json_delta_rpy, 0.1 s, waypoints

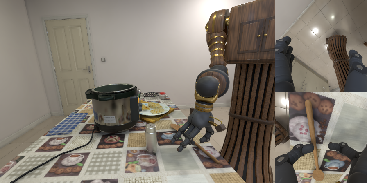R 635 -127 782, 7 -7 -100, 89 -45 9, 29, tips 0 -24 129, 23 103 129, 0 22 131, -23 103 129. L 435 370 1190, 0 0 -100, 0 -100 0, 126, tips 0 76 145, 23 -74 147, 0 -74 147, -23 -74 147. Camera 1106 25 1114, -69 -69 -23, -70 71 -5

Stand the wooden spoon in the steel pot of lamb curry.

{"right": {"position": {"x": -16.1, "y": -0.6, "z": -6.6}, "rotation": {"roll": 2.4, "pitch": 1.2, "yaw": -0.4}, "thumb": {"thumb_x": 0.0, "thumb_y": -0.6, "thumb_z": 0.2}, "index": {"index_x": 0.0, "index_y": -0.3, "index_z": 0.2}, "middle": {"middle_x": 0.0, "middle_y": 0.8, "middle_z": -0.2}, "ring": {"ring_x": 0.0, "ring_y": -0.3, "ring_z": 0.2}}, "left": {"position": {"x": 0.3, "y": -0.1, "z": -0.2}}}
